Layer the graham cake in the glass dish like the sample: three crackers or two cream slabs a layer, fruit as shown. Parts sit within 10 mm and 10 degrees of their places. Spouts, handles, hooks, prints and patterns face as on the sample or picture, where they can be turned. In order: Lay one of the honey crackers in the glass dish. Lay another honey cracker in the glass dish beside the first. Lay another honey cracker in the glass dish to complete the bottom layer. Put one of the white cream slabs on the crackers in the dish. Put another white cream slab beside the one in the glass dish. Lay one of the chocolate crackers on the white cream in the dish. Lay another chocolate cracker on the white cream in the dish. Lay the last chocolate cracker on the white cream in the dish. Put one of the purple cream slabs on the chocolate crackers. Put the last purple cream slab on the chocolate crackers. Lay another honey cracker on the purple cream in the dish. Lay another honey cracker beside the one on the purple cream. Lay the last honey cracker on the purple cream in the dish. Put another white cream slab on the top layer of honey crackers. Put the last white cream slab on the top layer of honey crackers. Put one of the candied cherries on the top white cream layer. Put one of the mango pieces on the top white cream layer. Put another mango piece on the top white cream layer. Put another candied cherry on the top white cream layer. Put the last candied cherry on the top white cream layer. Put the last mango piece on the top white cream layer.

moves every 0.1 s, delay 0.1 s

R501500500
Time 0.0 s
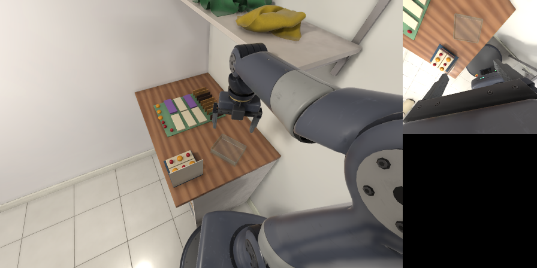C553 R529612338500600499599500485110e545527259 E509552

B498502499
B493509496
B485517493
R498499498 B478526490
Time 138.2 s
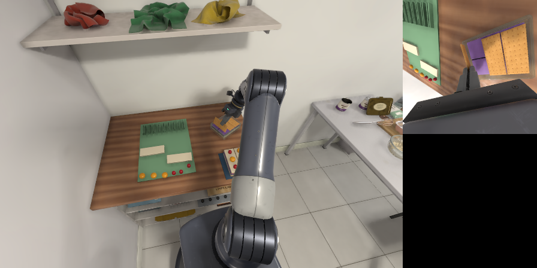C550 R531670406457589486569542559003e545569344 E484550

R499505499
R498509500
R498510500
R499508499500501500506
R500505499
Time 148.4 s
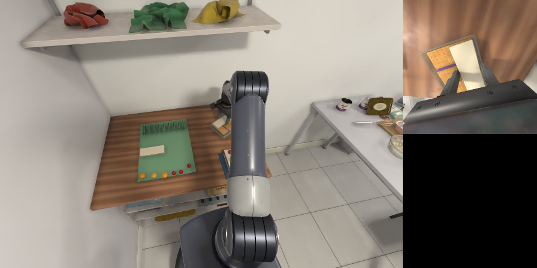C550 R533677420494600507436491577052e535570346 E484550

R452495476499508500500
R444501472499509500500
R443502471498510499500
R443502471498510499500
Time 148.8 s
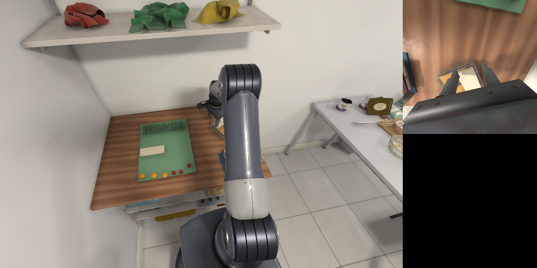C550 R513674410496600506446493584055e522562340 E484550

R442502470498510500500
R442502470499509500500
R442502470498509500500
R443502470498510500500
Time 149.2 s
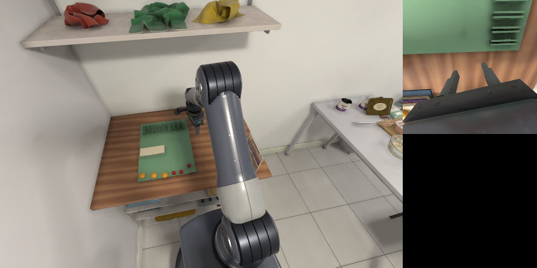C550 R487675397499600504458496591055e508560334 E484550

R444502471498510500500
R442502470498510500500
R442502470498509500500
R444504471499508500500
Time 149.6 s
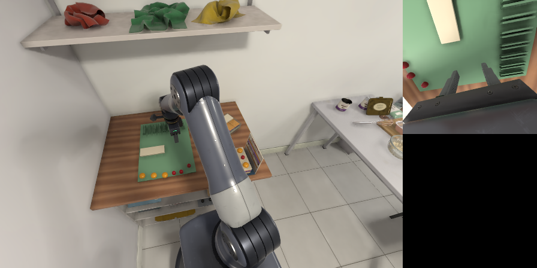C550 R466676386500600501471499596055e497561330 E484550

R448507473499507500500
R458508478
R471508485
R486504492500501501500
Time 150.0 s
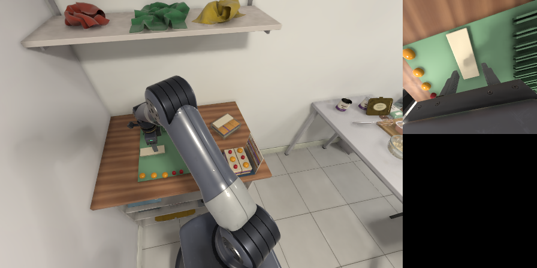C550 R442679374501600500480500598055e483566325 E484550

hold
hold
R501499500
hold
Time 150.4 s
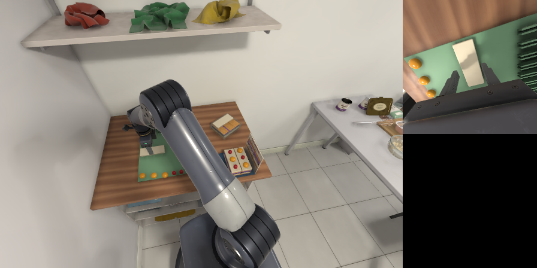C550 R439680373500600500481500598055e483566325 E484550

hold
hold
R503498500
hold
hold
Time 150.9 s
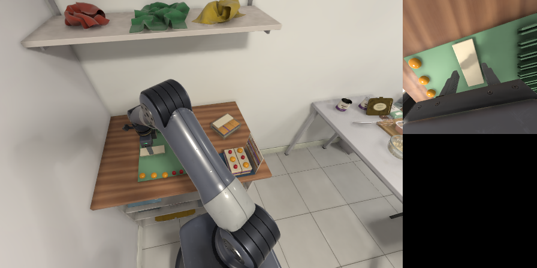C550 R440680373500600500481500598055e483566325 E484550

hold
R500506500
R500513500
R500515500
R501512499
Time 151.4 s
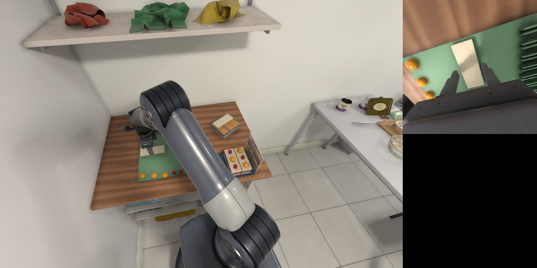C550 R439684373500600500481500598055e482569326 E484550

R501506499
hold
hold
R502500499500500500497
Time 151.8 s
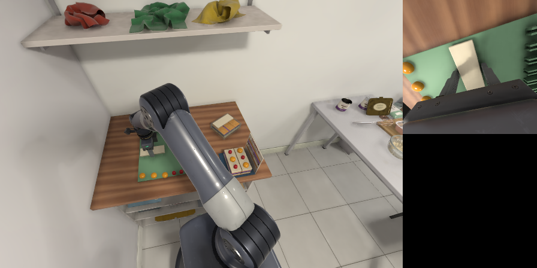C550 R439686373500600500481500598055e481570327 E484550

R502500499500500500496
R501499500
R501499500500500500497
hold
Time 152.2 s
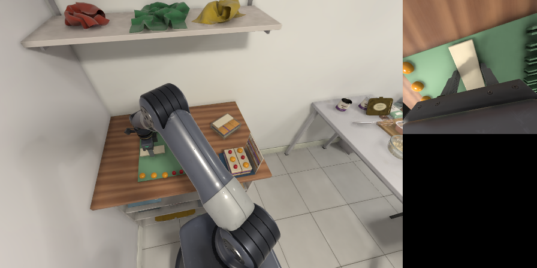C550 R439687373500600500481500598048e481570327 E484550

R501499499500500500497
hold
hold
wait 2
R501485500
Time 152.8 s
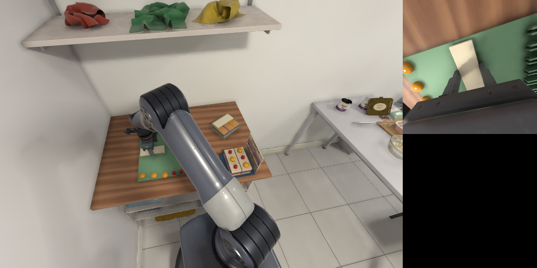C550 R439687373501600500481500598046e481570327 E484550

R504472500
R514468504500498501500
R528474509500495501500
R544483515501493500500
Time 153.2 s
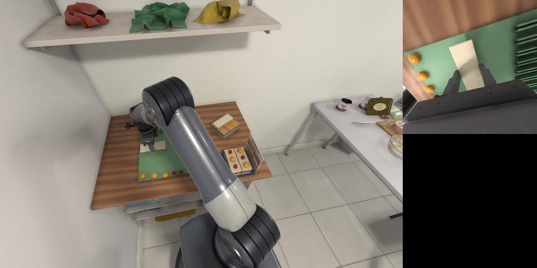C550 R443676375500600500479500598046e485564325 E484550

R555493519501491500500
R560497521501490500500
R560497521501490500500
R561498521501490500500
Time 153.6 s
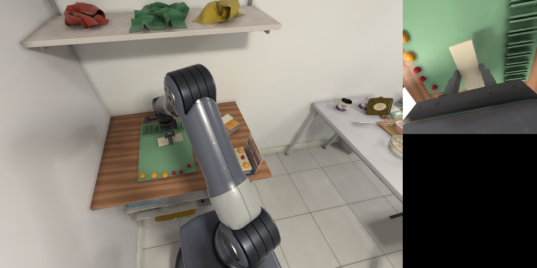C550 R470673384499600501464498593046e501557328 E484550

R560498521501490500500
R560498521501490500500
R561498521502490500500
R561497521502490500500
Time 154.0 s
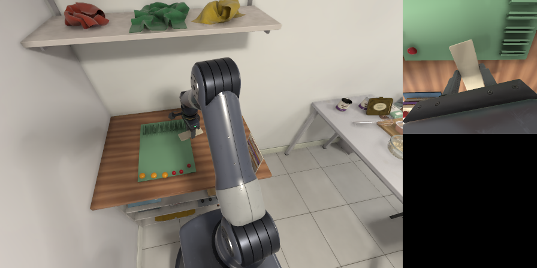C550 R493673393498600502452497588046e511556332 E484550

R560497521501490500500
R560498521501490500500
R560500520501492500500
R559501520501494500500
